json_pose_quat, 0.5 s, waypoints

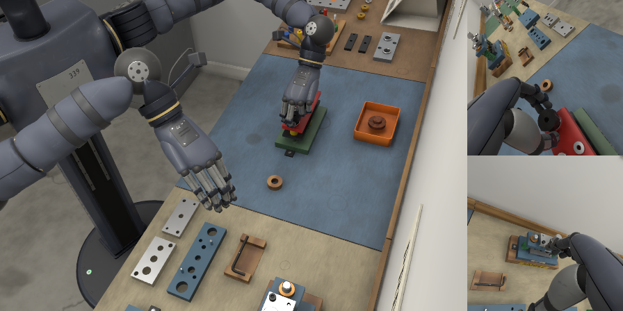R 574 36 312, 0 0 -100, 100 0 0, 96, tips 15 -12 123, 21 106 124, 4 106 125, -13 107 122, -28 104 102. L 443 414 114, -1 0 -100, -28 96 0, 35, tips 15 -21 125, 24 -71 125, 6 -72 125, -10 -43 56, -22 -41 51. Camera 1002 -218 915, -54 40 -74, 68 73 -10
{"right": {"position": [0.574, 0.036, 0.312], "rotation": [0.000, -0.707, -0.707, 0.000], "gripper": 0.096, "thumb": [0.015, -0.012, 0.123], "index": [0.021, 0.106, 0.124], "middle": [0.004, 0.106, 0.125], "ring": [-0.013, 0.107, 0.122], "little": [-0.028, 0.104, 0.102]}, "left": {"position": [0.443, 0.414, 0.114], "rotation": [0.003, 0.142, -0.990, -0.002], "gripper": 0.035, "thumb": [0.015, -0.021, 0.125], "index": [0.024, -0.071, 0.125], "middle": [0.006, -0.072, 0.125], "ring": [-0.010, -0.043, 0.056], "little": [-0.022, -0.041, 0.051]}}

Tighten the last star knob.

{"right": {"position": [0.573, 0.037, 0.313]}, "left": {"position": [0.442, 0.413, 0.114], "rotation": [-0.002, 0.567, -0.824, 0.001], "gripper": 0.041, "thumb": [0.016, -0.019, 0.125], "index": [0.024, -0.075, 0.125], "middle": [0.006, -0.073, 0.125], "ring": [-0.010, -0.041, 0.063], "little": [-0.021, -0.039, 0.057]}}
